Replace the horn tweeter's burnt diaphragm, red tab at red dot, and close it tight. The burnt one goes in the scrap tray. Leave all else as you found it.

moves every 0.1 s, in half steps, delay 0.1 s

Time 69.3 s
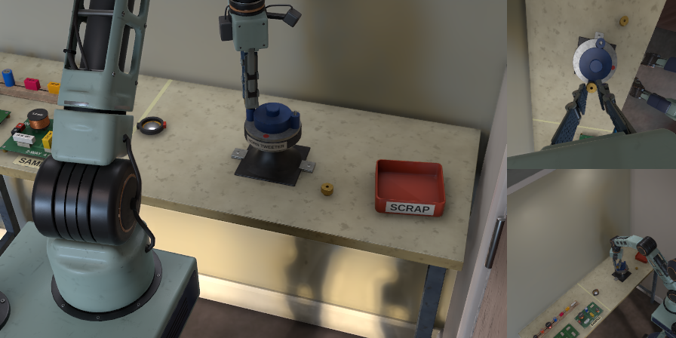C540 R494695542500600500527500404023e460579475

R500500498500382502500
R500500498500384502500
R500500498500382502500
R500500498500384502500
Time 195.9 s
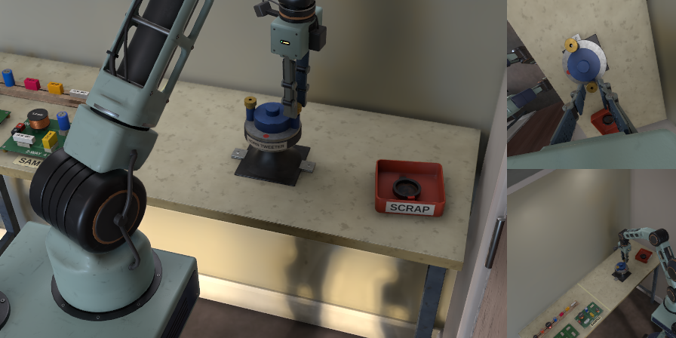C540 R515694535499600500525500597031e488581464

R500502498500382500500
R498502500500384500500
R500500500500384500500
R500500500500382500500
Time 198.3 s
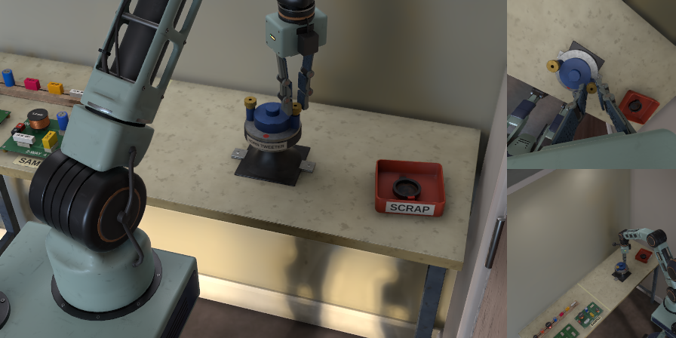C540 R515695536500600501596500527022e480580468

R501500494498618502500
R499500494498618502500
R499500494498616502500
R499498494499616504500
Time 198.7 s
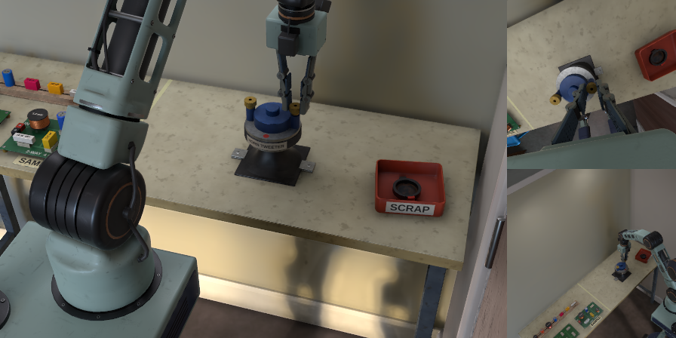C540 R516695536500600500582500443022e474580471

R499498494499616504500
R497500495500618502500
R497500495500618502500
R496500497500618502500e469508519
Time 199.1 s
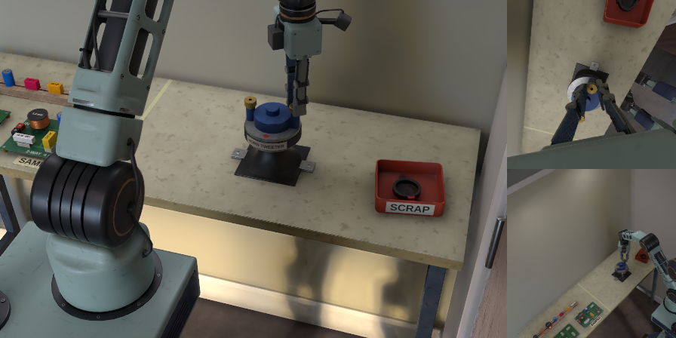C540 R516695535500600500508500400022e469581475

R496498497500618502500
R496498497500614502500
R496498499500616502500
R496498499500616502500
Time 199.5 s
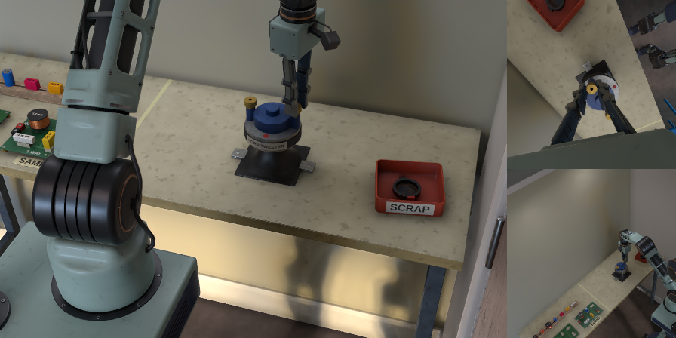C540 R516695535500600500427500431022e462583479

R498500500500616502500
R498500502500616502500
R498498502500618502500
R500498502500610502500
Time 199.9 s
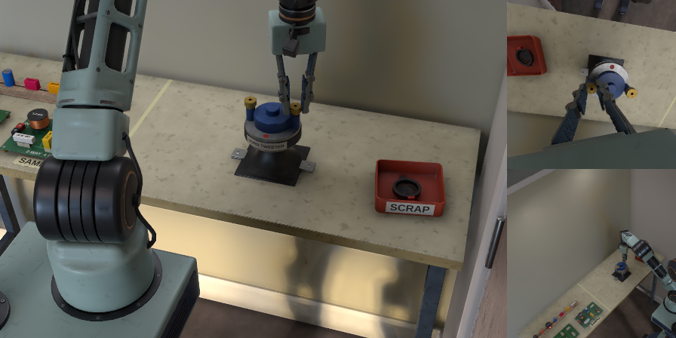C540 R516695535500600500401500512022e456586483

R500498502500568502500
R502498502500524502500
hold
hold
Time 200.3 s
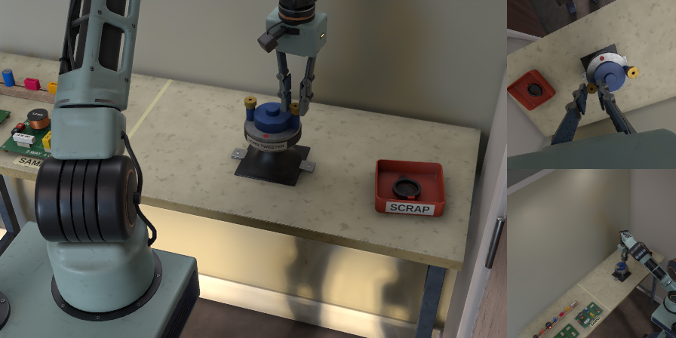C540 R515695535499600500409500542022e454588485

R502498502502488500510
R502498502502470500508
R500500500500434500500
R500502498500400500500
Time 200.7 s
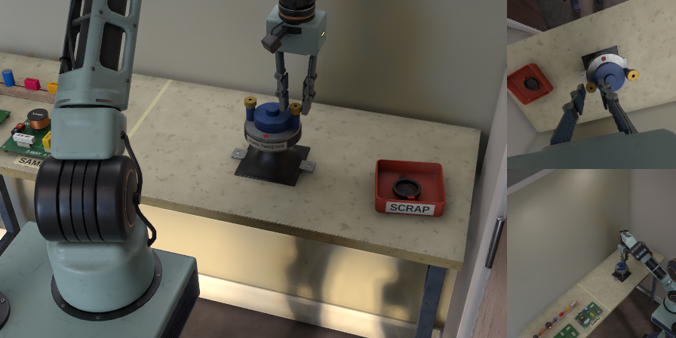C540 R515695535500600500402500518031e455587484

R502500498500384500500
R500500498500382500500
R500500500500384500500
R500500500500382500500
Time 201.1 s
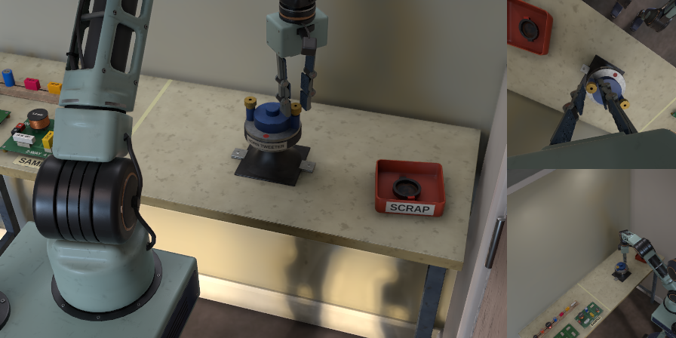C540 R515695535500600500417500445031e460584480

R500498500500382500500
R500500500500382500500
R500500500502382500500
R500500500502384500500
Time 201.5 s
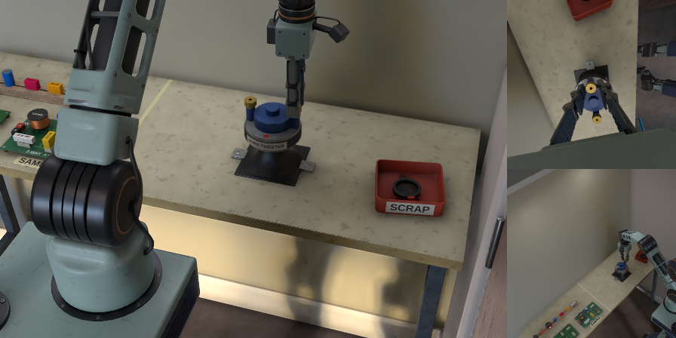C540 R516695535500600500502500400031e468581475

R500500500500384500500
R500500500500384500500
R500500500500384500500
R500500500500384500500
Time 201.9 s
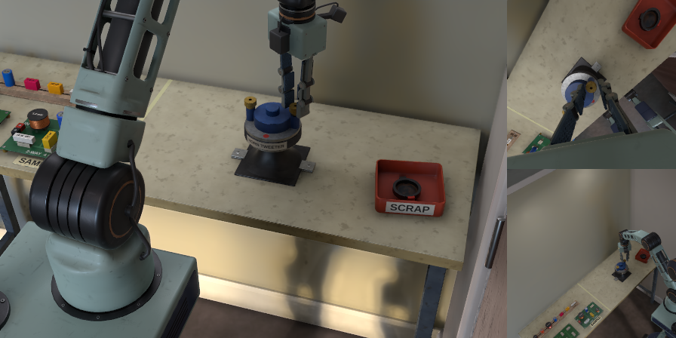C540 R515695535499600500578501437031e474580471

R500500500500382500500
R500500500500382500500
R500500500500384500500
R500500500500384500500
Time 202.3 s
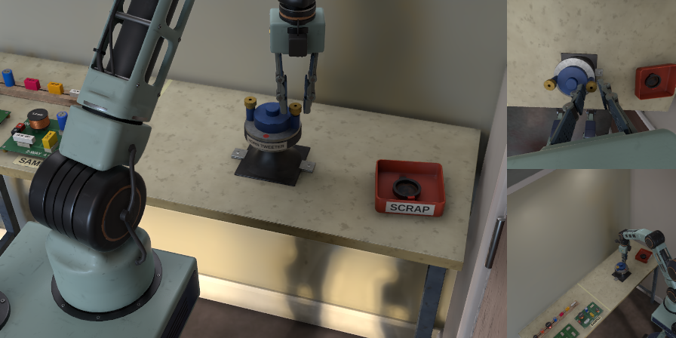C540 R515695535499600500599501510031e479580469

R500500500500384500500
R500500500500382500500
R500500500502382500500
R500500500502382500500
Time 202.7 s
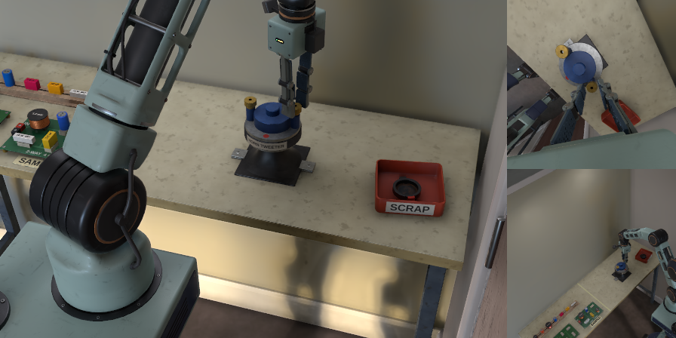C540 R515695535499600500546500589031e486581465

R500502498500382500500
R498502500500382500500
R500500500500384500500
R500500500500382500500
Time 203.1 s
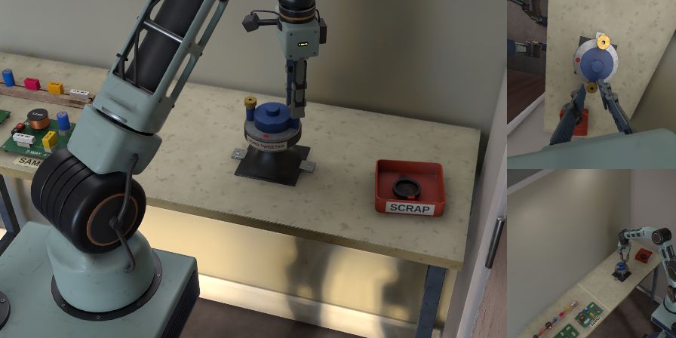C540 R515695535499600500459500591031e493583461

R500500500500384500500e522510487
R500502500500392500500
R500500500502430500500
R500500500
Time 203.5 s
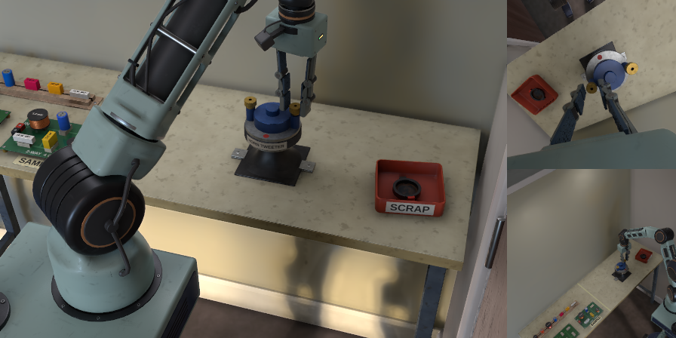C540 R515695535499600500410500544031e496584459

hold
hold
R500500500500512500486
R500500500500528500500
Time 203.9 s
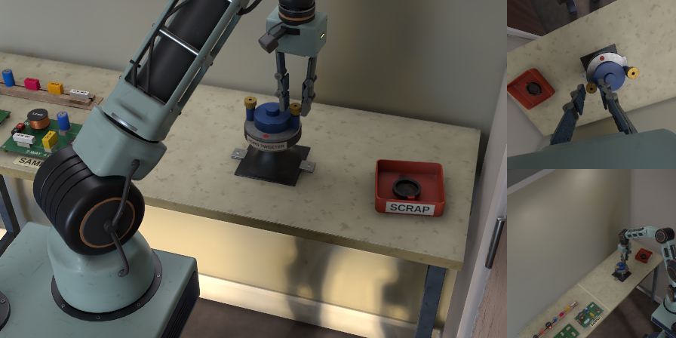C540 R515695535499600500410499543028e497584459

R500500500498564500500
R500500500498598500500
R500500500500616500500
R502500500500618500500
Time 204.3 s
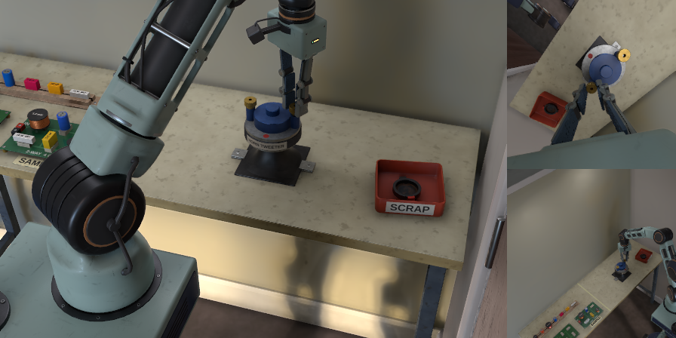C540 R515695535499600500454499589023e492583461

R502500500498618500490
R502500498500618500500
R502500498500616500500
R502500498498618500500
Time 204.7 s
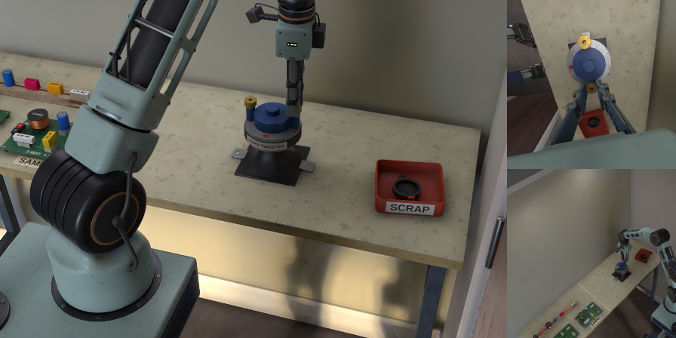C540 R515695535499600501540500592023e486581465

R502500498498618500500
R501498496498616502500
R501498496498616502500
R501498496498616502500
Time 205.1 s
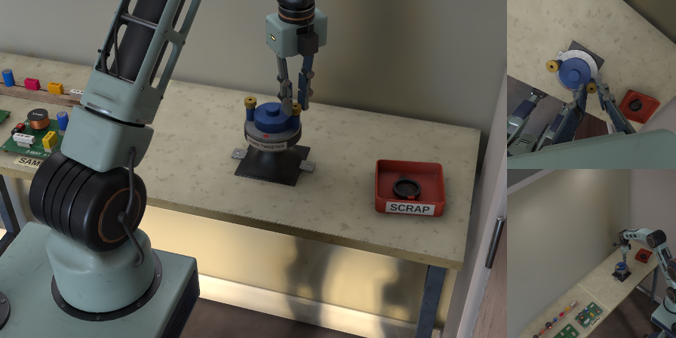C540 R515695536500600501596500528023e480580468

R501498496500618502500
R501498496500620502500
R501498496500616502500
R499498496500616502500
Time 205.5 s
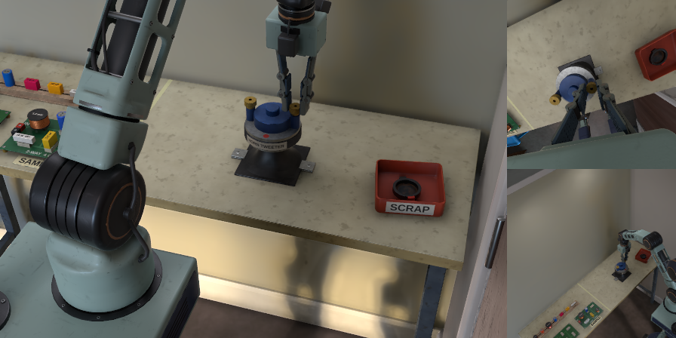C540 R516695536500600500582500443023e474580472

R499498496499618504500
R498498498499616504500
R498498498500616502500
R498498498500616500500
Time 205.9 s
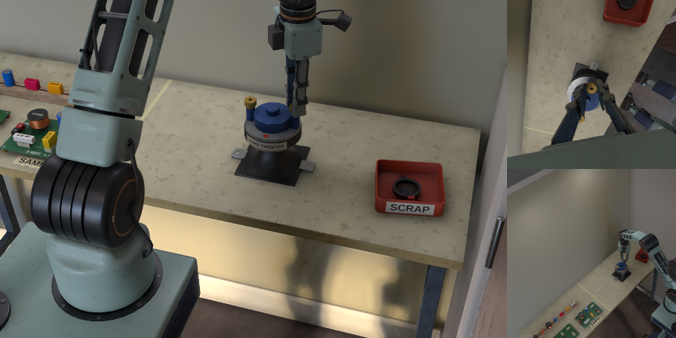C540 R516695535499600500518500402023e470581475

R498498498500616500500
R498498500500618500500
R498498500500616500500
R498498500500618500500
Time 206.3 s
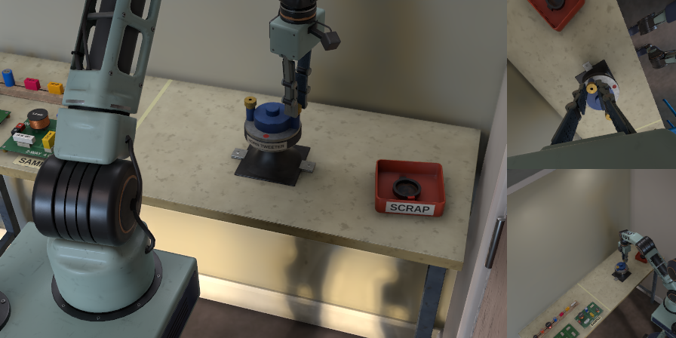C540 R516695535499600500436500423023e464583478

R498498500500618500500
R498498500500616500500
R500498502500618502500
R500498502500610502500
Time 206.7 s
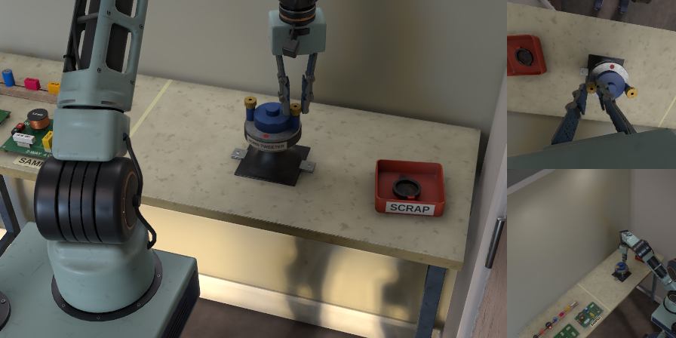C540 R516695535500600500401500513023e456587483

R500498502500566500500
R500498502500524500500
R502498502500504502500
hold
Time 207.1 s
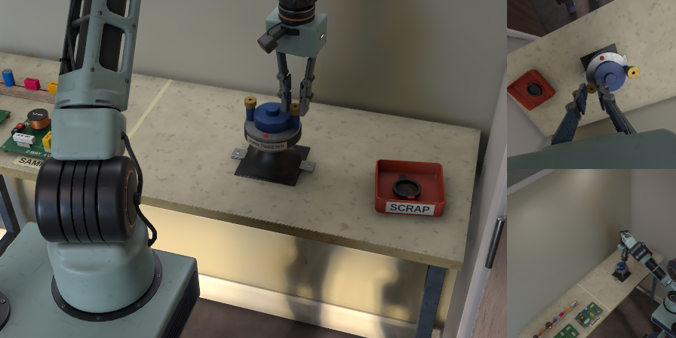C540 R516695535500600500409500542023e454588485

hold
R500500500500500500500
hold
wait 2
R500500500500486500510
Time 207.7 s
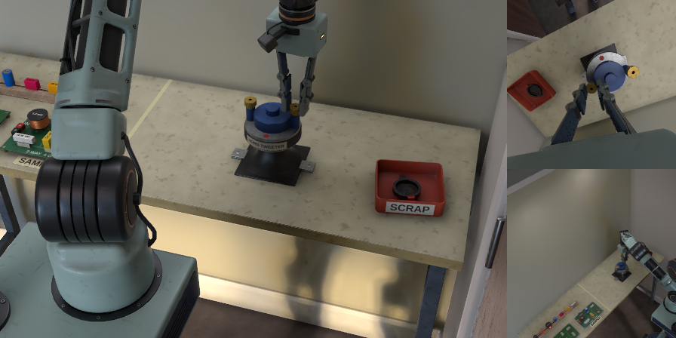C540 R516695535499600500410500543023e454588485

R502498500502470500508
R502498500502436500500
R500500500500402500500
R500500500500386500500
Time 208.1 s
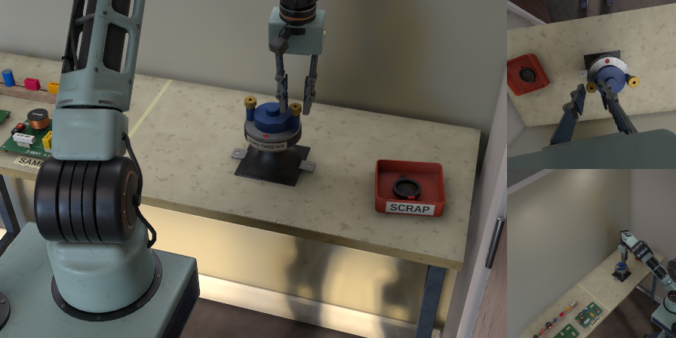C540 R516695535499600500400499508031e456587483

R500500500500382500500
R500500500502384500500
R500500500502382500500
R500500500500382498500
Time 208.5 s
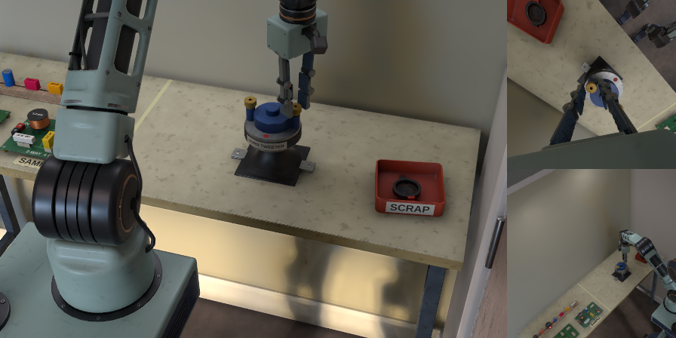C540 R516695535499600500430499428031e462584479

R500500500500382498500
R500500500500384500500
R500500498500382500500
R500500500500384500500
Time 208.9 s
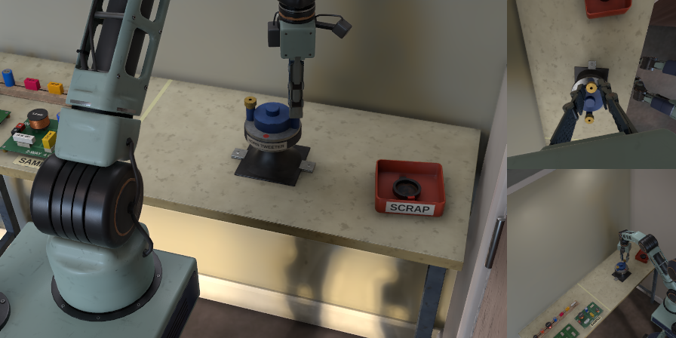C540 R516695535500600500523500403031e470581474

R500500500500384500500
R500500500500384500500
R500500500500384500500
R500500500500384500500
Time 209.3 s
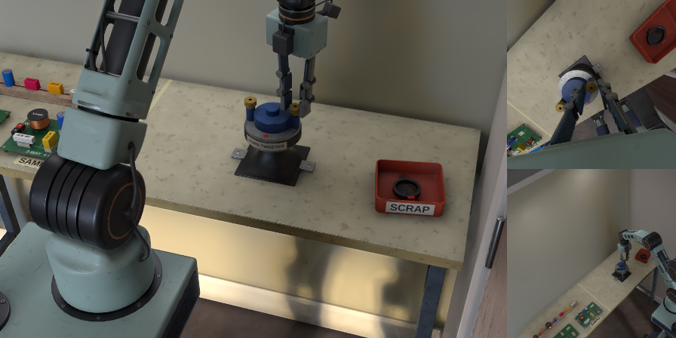C540 R515695535500600500585500447031e474580472

R500500500500384500500
R500500500500384500500
R500500500500382500500
R500500500500382500500
